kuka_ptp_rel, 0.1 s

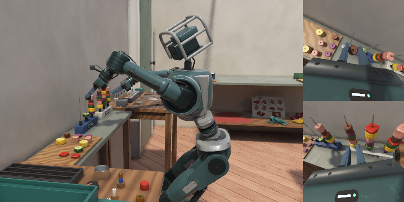R joints 102 80 -99 120 -111 35 28, 528 -281 950, 79 35 -50, 41 -91 -1, 16. L joints 121 15 -108 94 -105 79 94, 564 49 990, 67 16 -73, 24 -97 0, 27. Torso joints 259. Base. Camera -26 1418 1264, 17 -96 -21, -99 -17 0

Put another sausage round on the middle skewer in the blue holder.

L: PTP_REL {A1 0.30, A2 -0.92, A3 1.52, A4 -1.52, A5 0.89, A6 -0.80, A7 -3.48}
L: GRIP(25.6)
